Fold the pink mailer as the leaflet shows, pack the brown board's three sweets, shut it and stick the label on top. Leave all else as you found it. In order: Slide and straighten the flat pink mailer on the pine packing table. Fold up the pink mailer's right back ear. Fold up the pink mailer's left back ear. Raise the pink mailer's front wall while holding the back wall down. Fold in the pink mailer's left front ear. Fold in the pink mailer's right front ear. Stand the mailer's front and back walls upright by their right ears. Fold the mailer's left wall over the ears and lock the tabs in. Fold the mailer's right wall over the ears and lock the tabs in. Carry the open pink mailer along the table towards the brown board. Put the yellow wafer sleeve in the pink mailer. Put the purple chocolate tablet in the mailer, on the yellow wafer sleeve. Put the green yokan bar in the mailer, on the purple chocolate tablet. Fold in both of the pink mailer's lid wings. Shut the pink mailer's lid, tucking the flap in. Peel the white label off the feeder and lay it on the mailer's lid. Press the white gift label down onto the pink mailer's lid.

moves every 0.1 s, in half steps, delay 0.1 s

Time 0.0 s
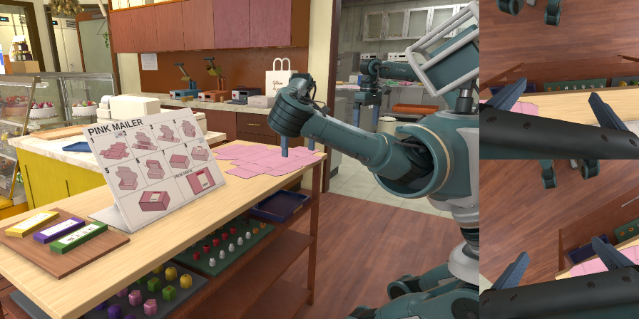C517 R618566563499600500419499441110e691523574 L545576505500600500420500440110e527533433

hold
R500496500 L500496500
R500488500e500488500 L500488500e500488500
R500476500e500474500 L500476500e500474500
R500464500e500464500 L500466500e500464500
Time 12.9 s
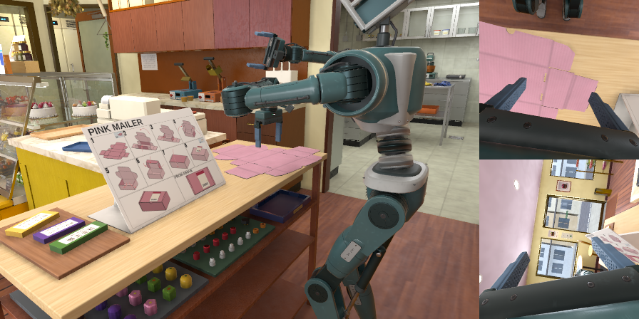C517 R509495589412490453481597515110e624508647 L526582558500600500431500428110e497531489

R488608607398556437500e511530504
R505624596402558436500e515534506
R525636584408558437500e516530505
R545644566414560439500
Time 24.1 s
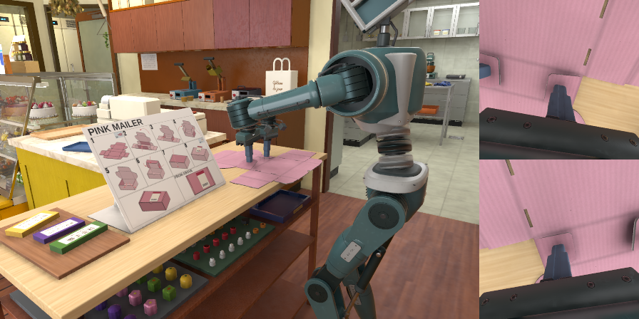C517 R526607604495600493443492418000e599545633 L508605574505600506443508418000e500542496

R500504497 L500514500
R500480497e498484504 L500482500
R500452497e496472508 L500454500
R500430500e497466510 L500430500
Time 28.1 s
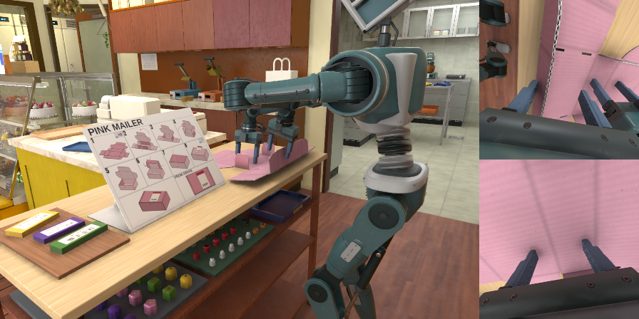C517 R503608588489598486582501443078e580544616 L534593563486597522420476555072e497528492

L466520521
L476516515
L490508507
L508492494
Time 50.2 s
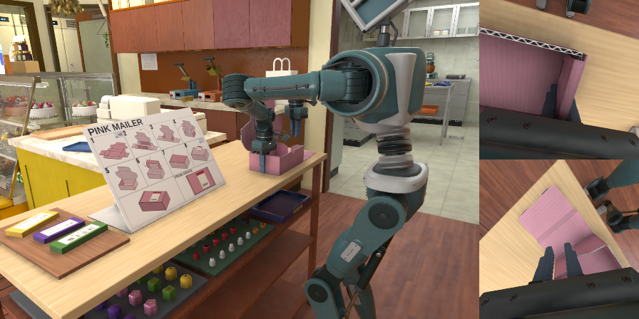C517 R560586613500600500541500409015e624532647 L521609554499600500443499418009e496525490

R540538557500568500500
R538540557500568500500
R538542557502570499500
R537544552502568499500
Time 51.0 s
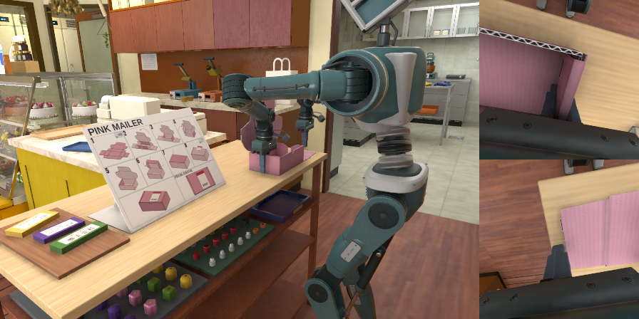C517 R574605634500600500444500417000e646536648 L521609554499600500443499418009e496524490

hold
hold
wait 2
R499500498
R500500497
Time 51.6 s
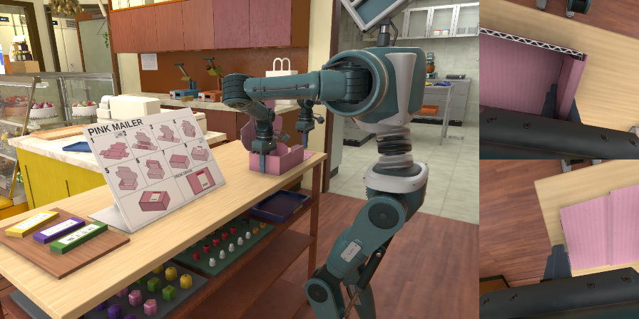C517 R574606634500600500442500418000e646536648 L521609554499600500443499418009e496524490

hold
hold
hold
R501510502
R502520503
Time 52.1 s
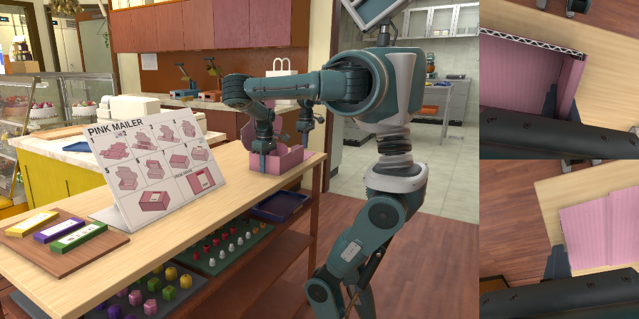C517 R575606634500600500443500418000e646536648 L521609554499600500443499418009e496525490

R500522500
R496518495
R492508489
R488502484
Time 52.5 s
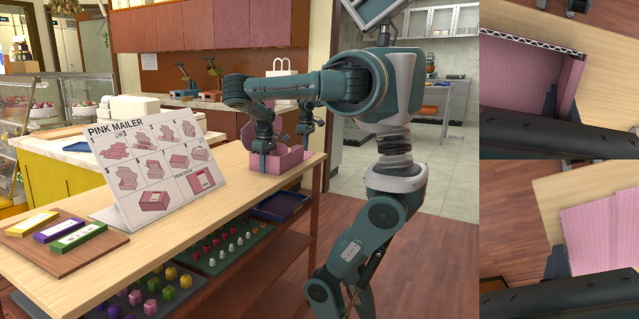C517 R575609634500600500442500418000e646538648 L521609554499600500443499418009e496525490

R487490482
R489474486497498502500
R487456482486498511500
R484444479472498519500
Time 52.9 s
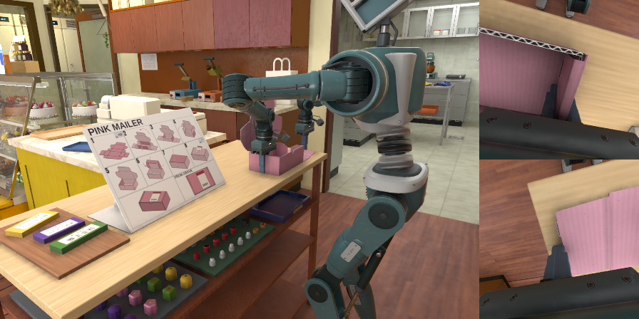C517 R574607632501600501442501418000e644537648 L521609554499600500443499418009e496524490

R481436472456500528500
R479432468448500534500
R484454479464500525500
hold
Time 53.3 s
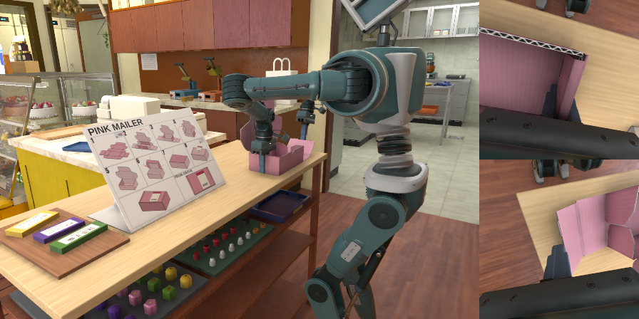C517 R570594627482595473445468423000e654534647 L521609554499600500443499418009e496524490

hold
hold
R487478480476500518510
R474454462454500532524
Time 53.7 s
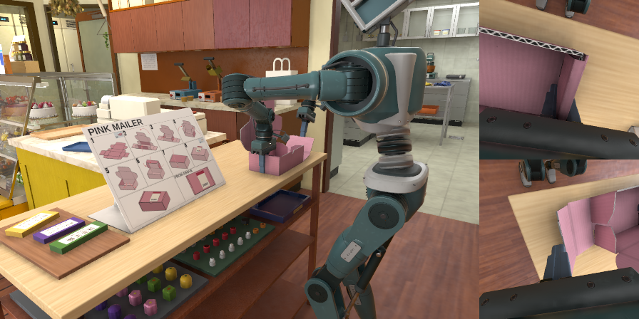C517 R570591626478592468447461425000e655533647 L521609554499600500443499418009e496524490

R470454457454500532500
R468468457465500524532
R466496455480500513500e484510502
R468524454494500505529
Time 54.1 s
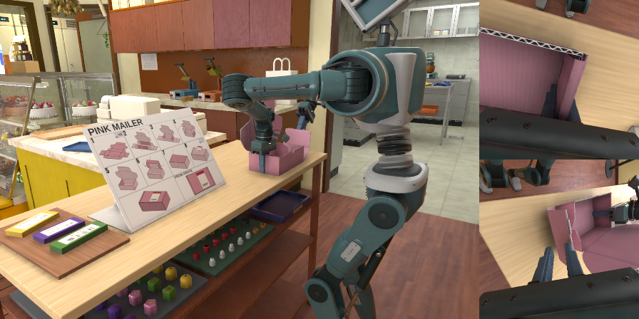C517 R564583617460572443459431441025e659535646 L521609554499600500442499418009e496524490

R467536452
R466538451500500500525
R467532452
R469524456503500498505
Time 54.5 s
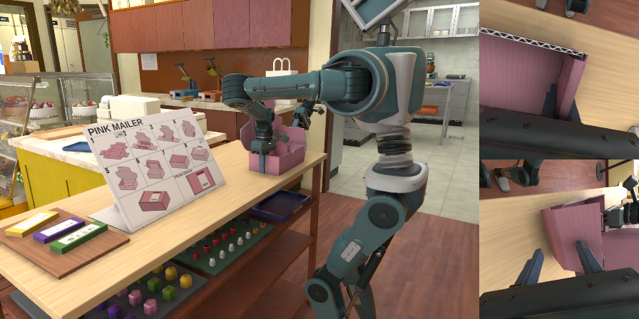C517 R556589607459569441461428443062e652539647 L521609554499600500442499418009e496524490

R469516456513500490500
R470512457522500483495
R476516465528500481500
R487524482532500479493
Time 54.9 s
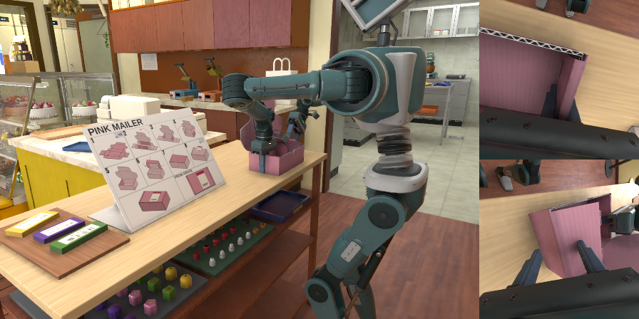C517 R550592597463576447456435438062e641541647 L521609554499600499443499418009e496524490

R495528496533500478500
R498530504535500476493e431486494
R500530507535500476500
R502528506535500476494
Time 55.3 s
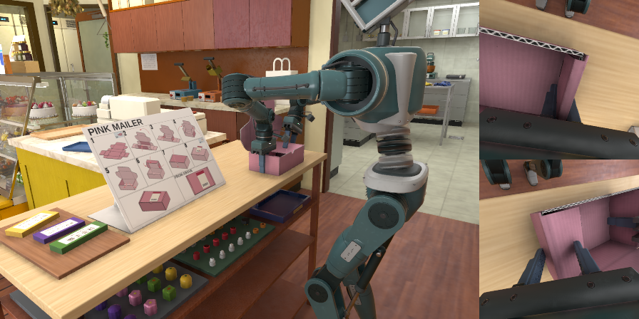C517 R548598595477592467448460425048e627540646 L521609554499600500443499418009e496524490

R503526508533500478500
R503522508530500477495
R503516508526500481500
R505512506520500487489
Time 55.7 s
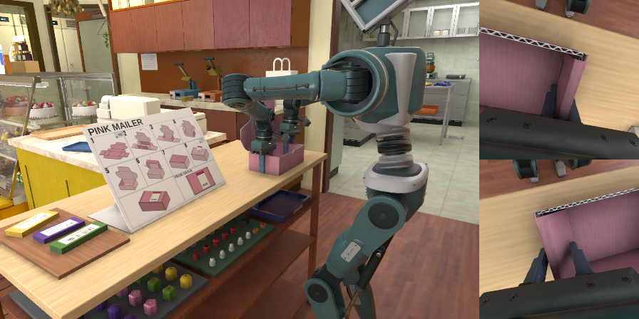C517 R548603596494599491443489419037e613538643 L521609554499600500443499418009e496524490

R504506509512500493500
R506500511505500496477
R508496514
R512492516
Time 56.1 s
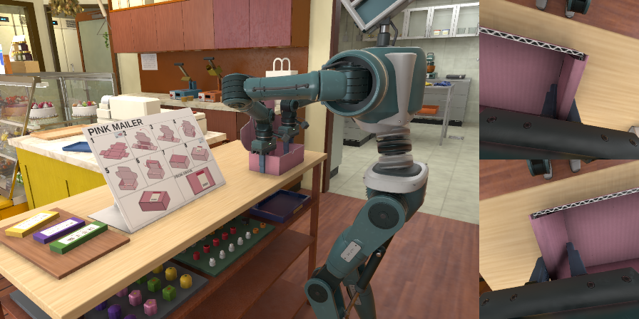C517 R549604597500600500442500418026e608538641 L521609554499600500443499418009e496524490

R508492511502498499500
L500510497496500501500
R500496503
R500502503
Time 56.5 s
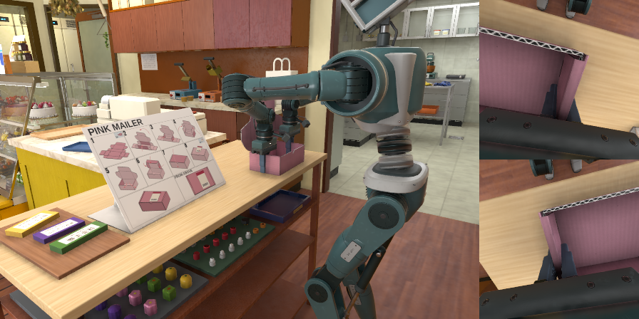C517 R551603599500600500442500418009e610537642 L521609555499600500443500418009e496524490

R500518503
R501534502
R501546502500498500504
R501556502
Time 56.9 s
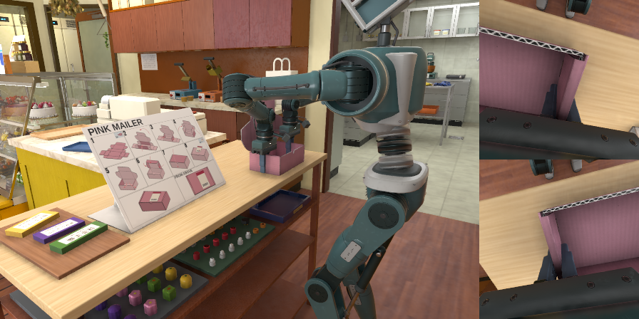C517 R551603599500600500442500418010e610537642 L521609555499600499443499418009e497525491

R503550500e495516494
R503540500
R504524499501498494500
R503512500
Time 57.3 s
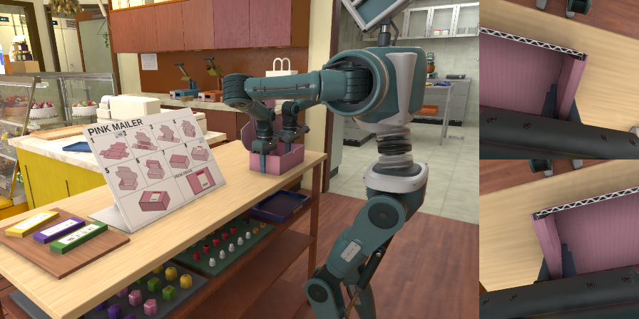C517 R550609599499600501442500418010e610539642 L521609555499600499443499418009e497525491

R504510499502498496500
hold
hold
R500500500499500496500 L499502498499500498500
R499490498498500497500 L498492501500502497500
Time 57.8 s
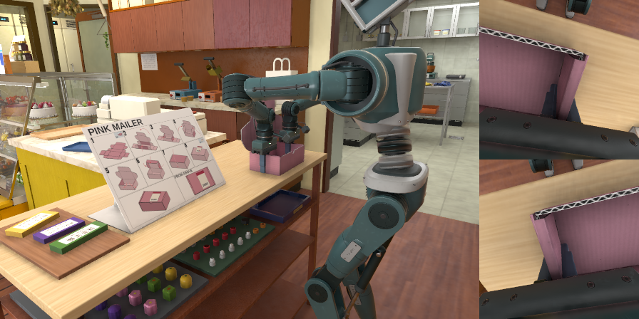C517 R550609599499600501442501418009e610539642 L521609555499600499443499418009e497525490

R504474495 L503474498e498480494
R514460489500500500500 L516460491e498470494
R535460476 L536460478
R551468464 L552468466500500500500
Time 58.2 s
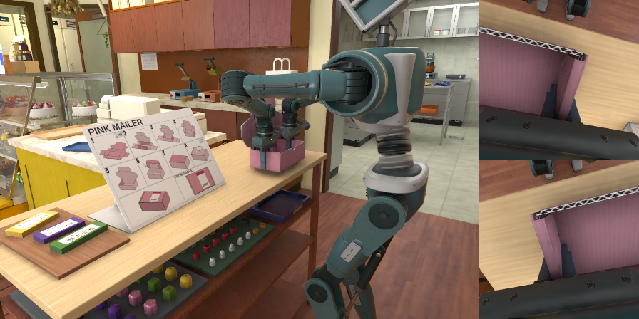C517 R552604598500600501442501419009e610537642 L522604554500600500442500418009e496521489

R557480460 L557480460
R554490462 L554490462
R533498478 L533496478
R511500492
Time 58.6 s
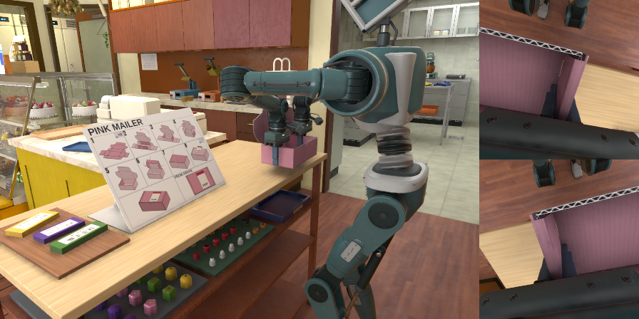C517 R563599590500600501442500419009e614536644 L534599546500600500443500418009e496519486

hold
hold
hold
hold
L502500499
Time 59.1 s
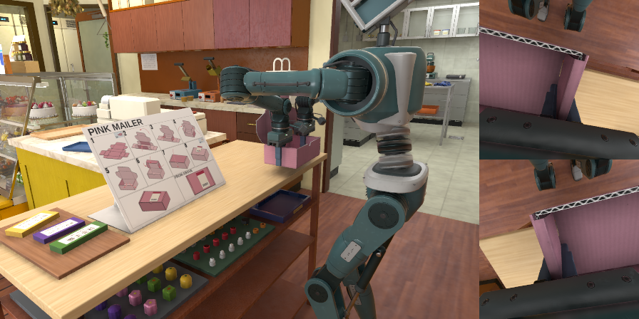C517 R564599589500600500442500419009e614536644 L535599545501600500443500418009e496519486

hold
R502500499 L502500499
hold
hold
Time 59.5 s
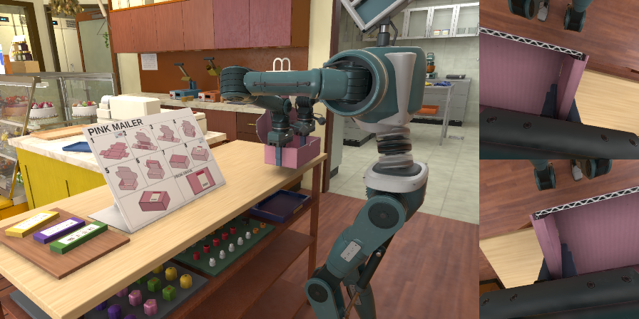C517 R565599589500600500442500419009e614536644 L536599545501600500443500418009e496519486

hold
B500501500
B500505500
B501511500
B501517500
B502522500
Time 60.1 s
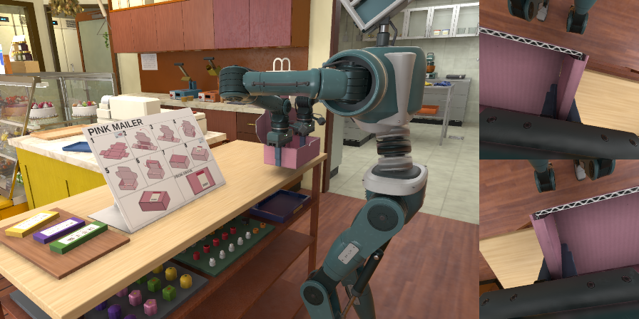C517 R563599588500600500442500419009e613536642 L534599543500600500443500418009e494519484

B502527500
B502531500
B503533501
B503534501
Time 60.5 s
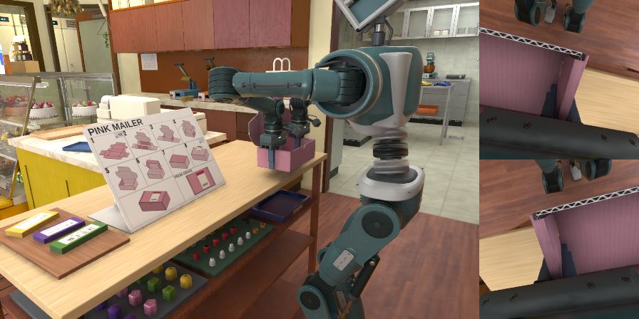C517 R556599579500600500442500419009e606536633 L527599534501600500443500418009e487519475

B503535500
B503536500
B503535500
B502532500
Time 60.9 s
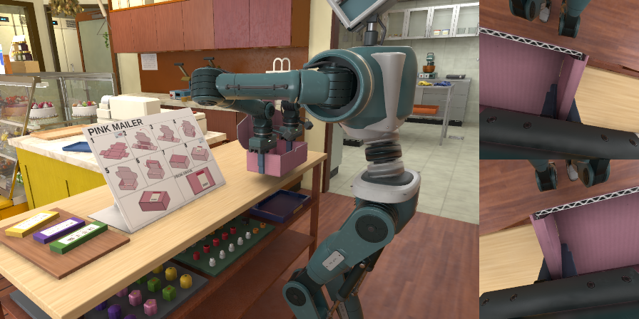C517 R546599567500600500442500418009e595536622 L517599522501600500443500418009e477519463

B502528500
R501500502500498500500 B502525501
B502521501
B501516500
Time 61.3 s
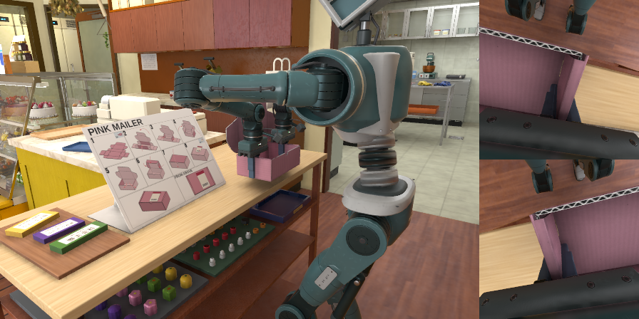C517 R538599557500600500442500418009e587536612 L509599512501600500443500418009e469519453

B501510500
B501505500
hold
B500501500
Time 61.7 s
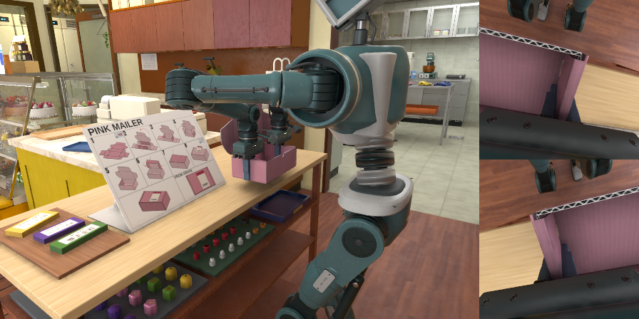C517 R534599553500600500442500418009e584536608 L505599508501600500443500418009e466519449

B500502500
B500503500
B500504500
B500505500
